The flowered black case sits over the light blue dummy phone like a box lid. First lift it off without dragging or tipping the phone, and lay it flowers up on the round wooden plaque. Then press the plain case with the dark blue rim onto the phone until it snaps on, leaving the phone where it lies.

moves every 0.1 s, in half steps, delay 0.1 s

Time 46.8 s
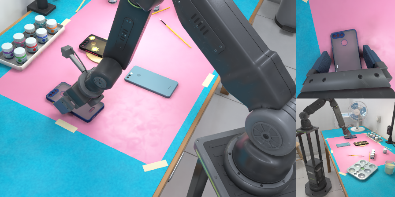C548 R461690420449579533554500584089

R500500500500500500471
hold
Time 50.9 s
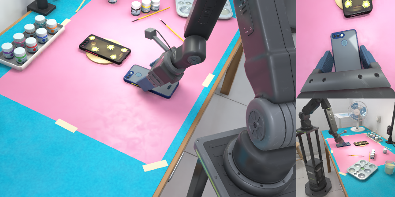C548 R513690442445579528545500589073

R500512500
R500504500499500498516
R500502500
hold
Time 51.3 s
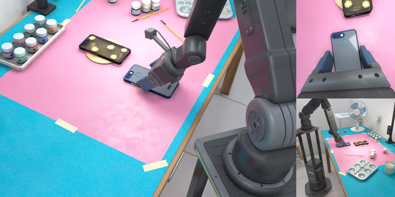C548 R513690442445578528545500589073

hold
R500500500
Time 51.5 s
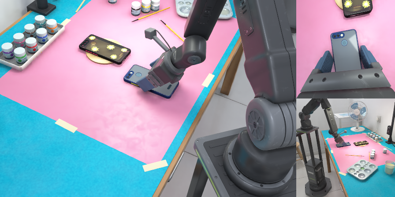C548 R513691442445579528545500589080

hold
R500494500
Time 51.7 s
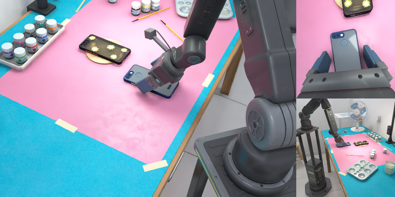C548 R513691442445579528545500589089

R502474499
R505448496
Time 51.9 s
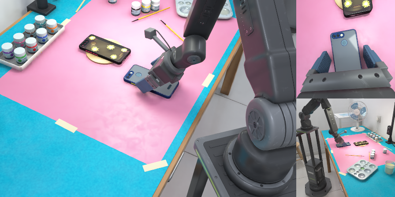C548 R513690442445579528545500589089

R520428490
R536422481
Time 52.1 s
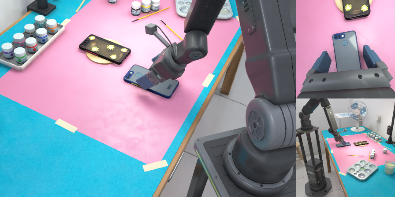C548 R514685442445579528545500589089

R540432480
R534448482
